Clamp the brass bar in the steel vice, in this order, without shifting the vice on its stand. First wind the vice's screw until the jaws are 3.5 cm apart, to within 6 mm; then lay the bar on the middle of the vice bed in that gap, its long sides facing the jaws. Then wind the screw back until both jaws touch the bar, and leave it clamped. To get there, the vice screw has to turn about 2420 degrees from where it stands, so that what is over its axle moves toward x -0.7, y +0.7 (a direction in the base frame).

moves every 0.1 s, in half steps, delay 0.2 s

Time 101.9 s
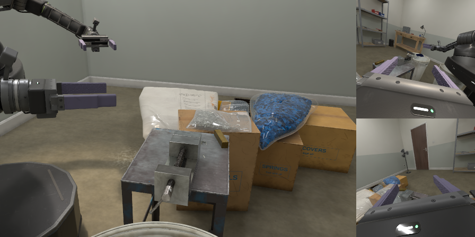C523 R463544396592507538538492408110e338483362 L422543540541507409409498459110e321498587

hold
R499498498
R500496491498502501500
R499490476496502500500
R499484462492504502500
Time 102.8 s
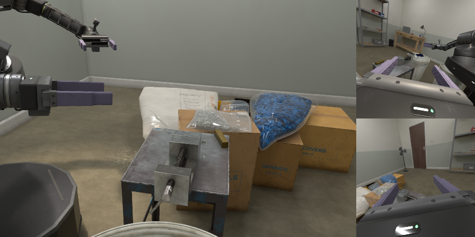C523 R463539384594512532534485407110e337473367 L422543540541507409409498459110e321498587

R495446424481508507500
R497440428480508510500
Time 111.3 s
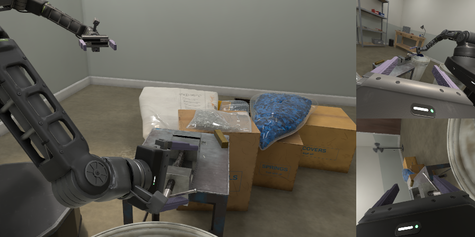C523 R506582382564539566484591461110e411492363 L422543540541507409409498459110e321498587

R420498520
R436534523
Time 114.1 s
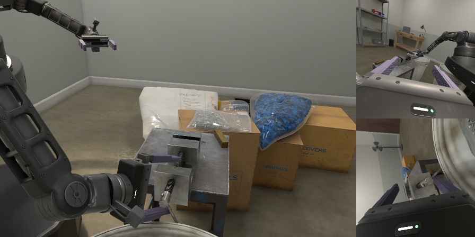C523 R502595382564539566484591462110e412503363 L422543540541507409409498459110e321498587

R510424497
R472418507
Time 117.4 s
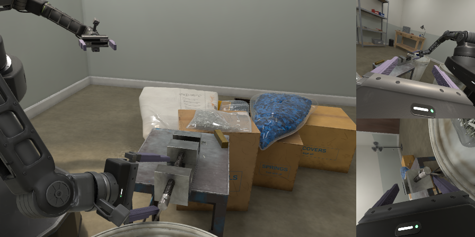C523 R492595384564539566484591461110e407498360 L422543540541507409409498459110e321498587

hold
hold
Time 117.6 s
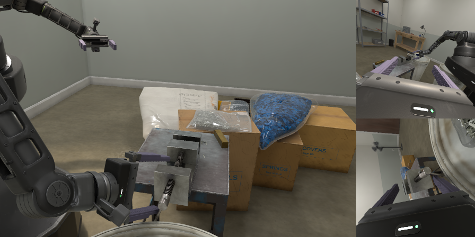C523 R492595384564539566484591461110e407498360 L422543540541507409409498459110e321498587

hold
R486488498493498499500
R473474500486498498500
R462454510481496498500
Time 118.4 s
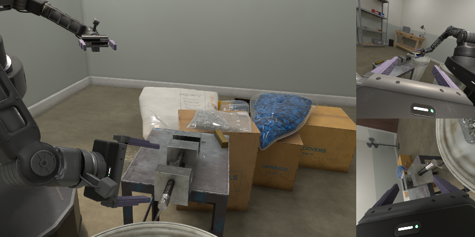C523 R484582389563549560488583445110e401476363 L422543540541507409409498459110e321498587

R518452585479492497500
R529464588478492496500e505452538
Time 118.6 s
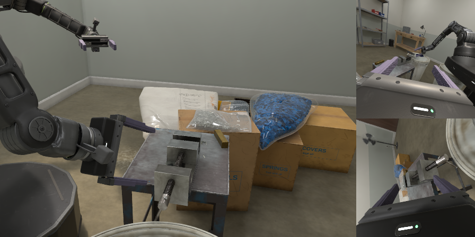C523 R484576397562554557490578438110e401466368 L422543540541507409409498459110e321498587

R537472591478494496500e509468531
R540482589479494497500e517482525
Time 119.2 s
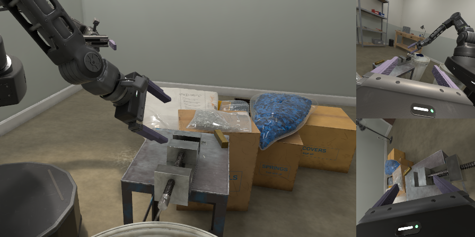C523 R496569424561564547497561421110e406459377 L422543540541507409409498459110e321498587

R545506571480496496500e566480587
R545508567482496496500e563486594
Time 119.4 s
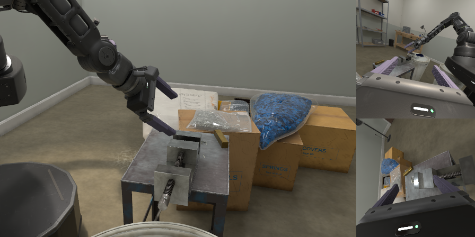C523 R501570434560568543499555416110e414457384 L422543540541507409409498459110e321498587

R545510567480496496500e558490598
R546514569480496496500
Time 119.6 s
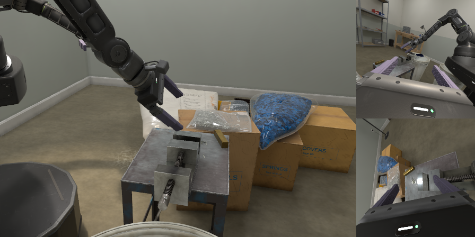C523 R506571441560570539501548413110e421456394 L422543540541507409409498459110e321498587

R546522569480496496500
R548528570479496497500
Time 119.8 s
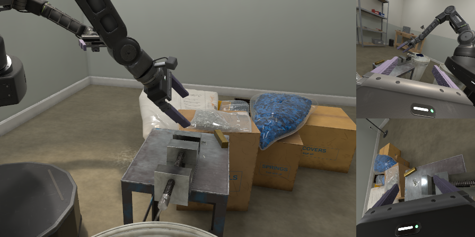C523 R512574450560572534503540408110e426456404 L422543540541507409409498459110e321498587

R551536571479496497500
R554542571478496496500
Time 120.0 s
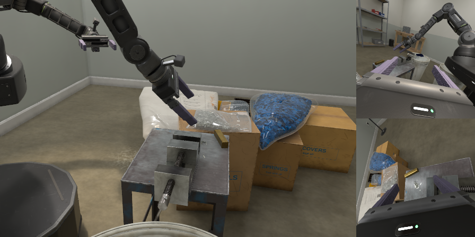C523 R516576456560574531505535406110e432457417 L422543540541507409409498459110e321498587

R554552567475496495500
R551558562475496495500
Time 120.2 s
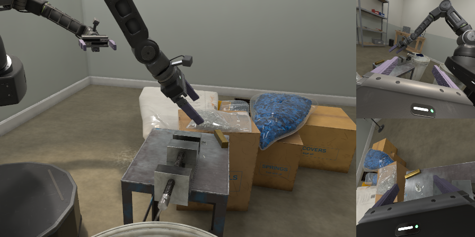C523 R523582466560576524508525403110e435461433 L422543540541507409409498459110e321498587

R545564549476496496500
R535568534478494496500
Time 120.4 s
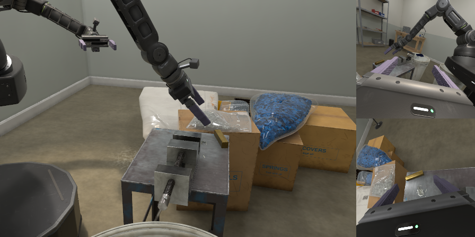C523 R528587471561577520510517402110e437468448 L422543540541507409409498459110e321498587

R523560520480496496500
R513546509486498498500
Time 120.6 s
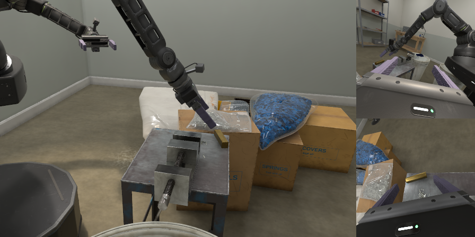C523 R534595476562577513513506401110e438478458 L422543540541507409409498459110e321498587

R506528504493498499500
R502514499497500499500
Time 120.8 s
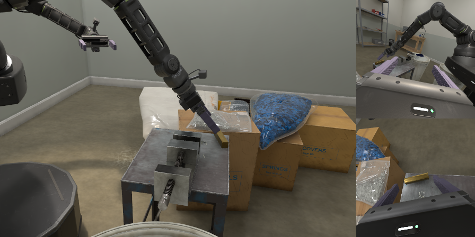C523 R536600478562578509514501401110e437484464 L422543540541507409409498459110e321498587

R501504497
hold
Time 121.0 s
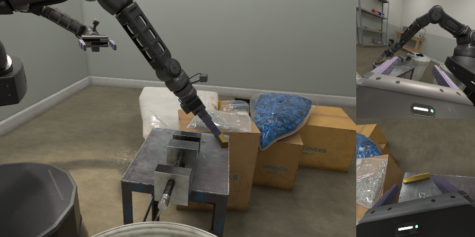C523 R536602478562578508514499401110e437486465 L422543540541507409409498459110e321498587

hold
hold
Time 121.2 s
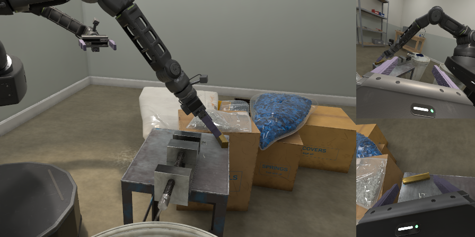C523 R536602478563578508514499401110e437486465 L422543540541507409409498459110e321498587

R497500499
hold
R497502499
hold
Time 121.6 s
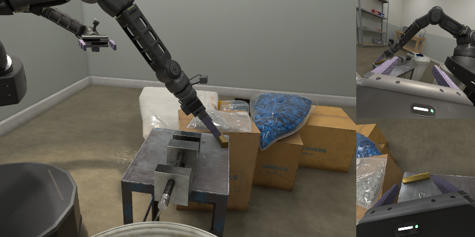C523 R536603478563578508514499401110e437486465 L422543540541507409409498459110e321498587

hold
hold
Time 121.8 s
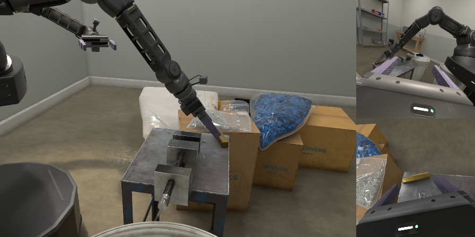C523 R536603478563578508514499401110e437486465 L422543540541507409409498459110e321498587

R513512498
R525528501
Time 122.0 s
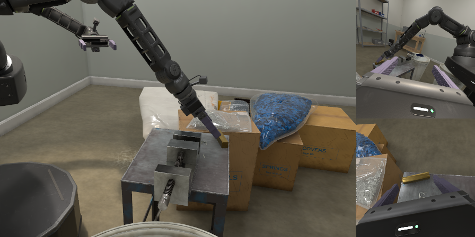C523 R536603478563578508514499401110e437486465 L422543540541507409409498459110e321498587

R532538502
R532538502
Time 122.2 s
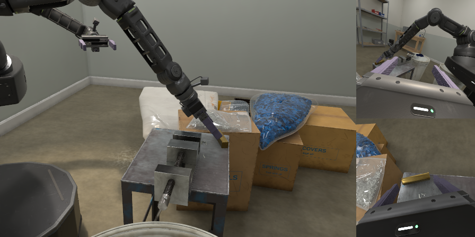C523 R539606478562578508514499401110e439491464 L422543540541507409409498459110e321498587

R525528501
R514516502
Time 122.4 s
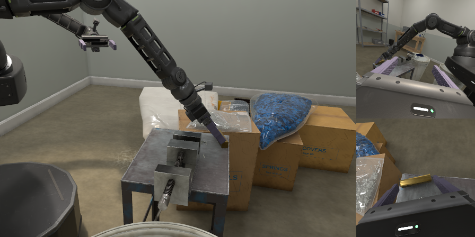C523 R542611478562578508514499401110e441497462 L422543540541507409409498459110e321498587

R505506502
hold
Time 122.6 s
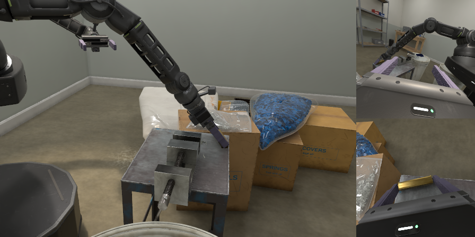C523 R544613479562578508514499401110e442501461 L422543540541507409409498459110e321498587

hold
R499496498502500499467
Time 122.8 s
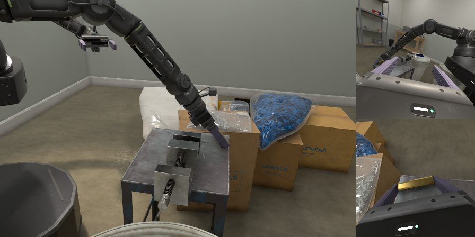C523 R544613479562578508514499401110e442501461 L422543540541507409409498459110e321498587

hold
hold
hold
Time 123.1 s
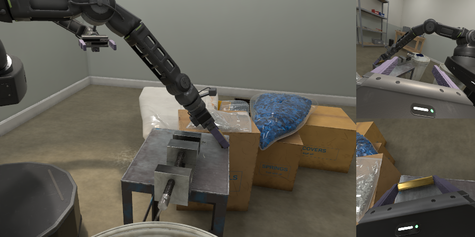C523 R545613478563577509514500401110e442501460 L422543540541507409409498459110e321498587

hold
hold
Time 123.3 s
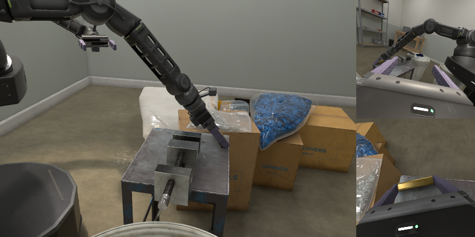C523 R545613479563577509514500401104e442501460 L422543540541507409409498459110e321498587

hold
hold
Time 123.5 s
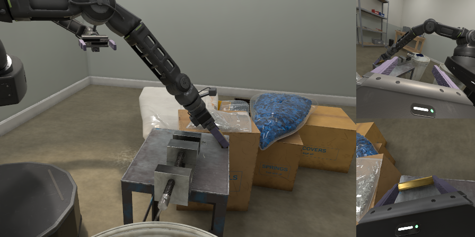C523 R545613479563577509514500401104e442501460 L422543540541507409409498459110e321498587

hold
hold
R500498500
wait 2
R500486500498490501500
R498472501498480501500
R497452499502472499500 L499498498
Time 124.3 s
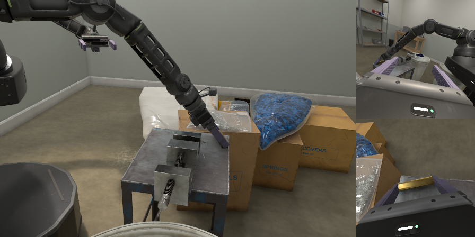C523 R544612478561578511519499402104e443500458 L422543540541507409409498459110e321498587

R491436496502468499500
R486426489502466499500
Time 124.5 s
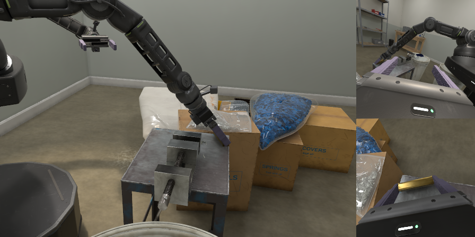C523 R544607478560578518529500404104e445495451 L422543540541507409409498459110e321498587

R478428484502464499500
R473432473502464499500
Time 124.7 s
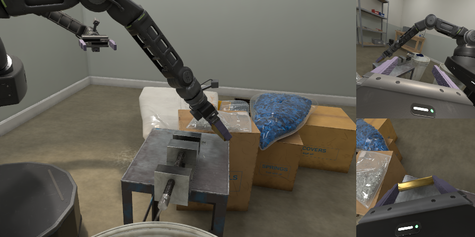C523 R542602477558578524538500408104e446488440 L422543540541507409409498459110e321498587

R467438465502464499500e489496344
R461448459501464497500
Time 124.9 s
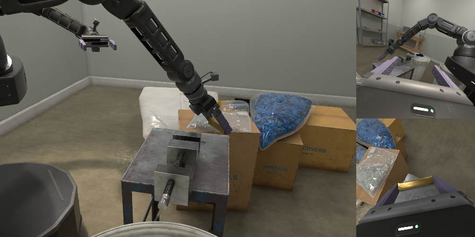C523 R538594474552578533553500415104e446485425 L422543540541507409409498459110e321498587

R461456453501464497500
R455466451502464499500
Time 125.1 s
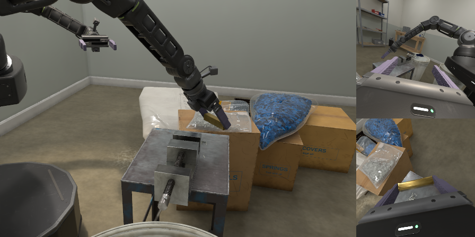C523 R534590469548578540564499423104e444485409 L422543540541507409409498459110e321498587

R453474447502464499500
R451482446502464499500
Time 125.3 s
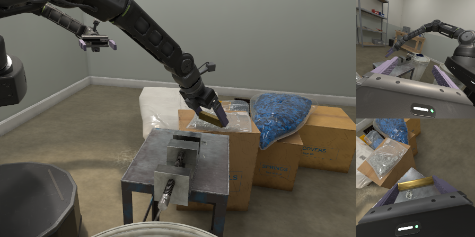C523 R530587465543578544572500430104e440489396 L422543540541507409409498459110e321498587

R449488447502464499500
R449492447502466499500
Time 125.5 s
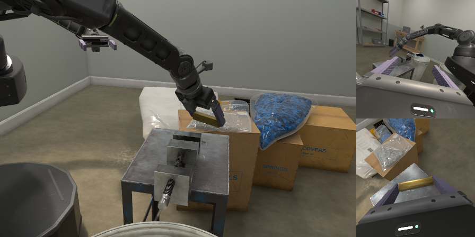C523 R525586459537578550581499441104e435493386 L422543540541507409409498459110e321498587

R449496447502466499500
R451502451502464499500
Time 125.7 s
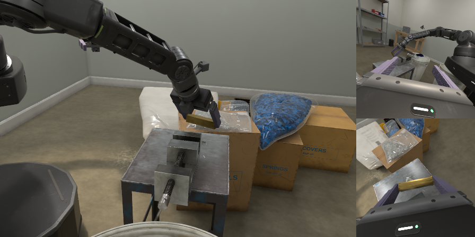C523 R518585451529578555589499455104e430498379 L422543540541507409409498459110e321498587

R456504457502466499500
R466504468501472502500
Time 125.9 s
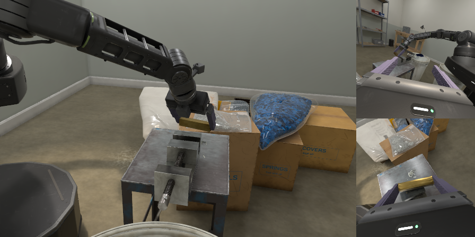C523 R513586446521578559594499467104e427502374 L422543540541507409409498459110e321498587

R477502476500480500500
R486500489502488499500
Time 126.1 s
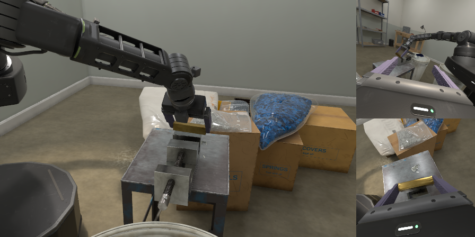C523 R510587443516578560597500475104e425505373 L422543540541507409409498459110e321498587

R493496495
R497494499500500500500
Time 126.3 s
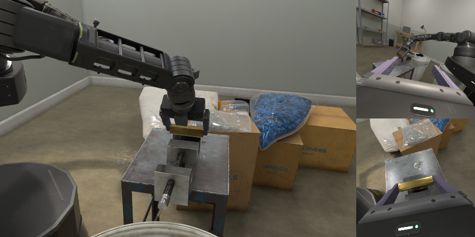C523 R509588442513578561598500480104e425506372 L422543540541507409409498459110e321498587

hold
hold
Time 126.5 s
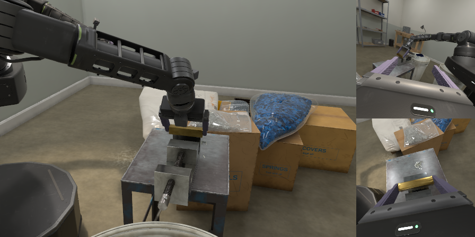C523 R509587442513578561598500480104e424506372 L422543540541507409409498459110e321498587

hold
hold
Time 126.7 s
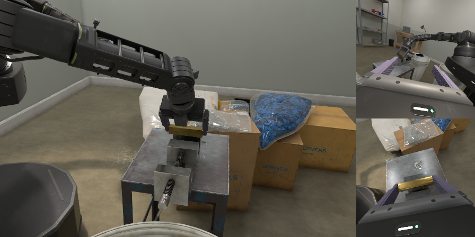C523 R509587442513578561598500480104e425506372 L422543540541507409409498459110e321498587

hold
R498494501
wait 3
R496506497502500499500
R496516496
